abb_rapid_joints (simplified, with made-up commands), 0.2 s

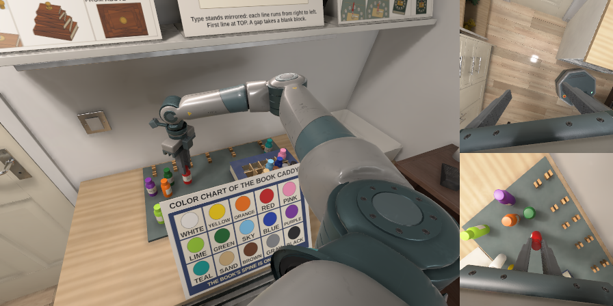R joints 83 49 -95 94 -96 79 25, 632 -331 110, 0 0 -100, 34 -94 0, 23. L joints -3 108 5 112 108 -85 23, 436 546 332, 0 0 -100, 0 -100 0, 128. Torso joints 823. Base. Head -45 42. Camera 115 -58 694, 52 -53 -67, -71 -71 0
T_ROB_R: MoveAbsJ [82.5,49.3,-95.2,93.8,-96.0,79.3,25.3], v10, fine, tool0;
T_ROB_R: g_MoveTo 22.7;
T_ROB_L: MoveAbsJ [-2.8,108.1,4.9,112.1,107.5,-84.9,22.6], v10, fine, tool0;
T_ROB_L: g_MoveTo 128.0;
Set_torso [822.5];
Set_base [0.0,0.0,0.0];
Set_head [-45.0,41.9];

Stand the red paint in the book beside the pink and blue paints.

T_ROB_R: MoveAbsJ [84.0,56.6,-94.4,98.7,-94.9,81.1,22.6], v300, fine, tool0;
T_ROB_R: g_MoveTo 0.0;
T_ROB_L: MoveAbsJ [-2.6,108.1,4.8,112.2,107.5,-85.0,22.6], v10, fine, tool0;
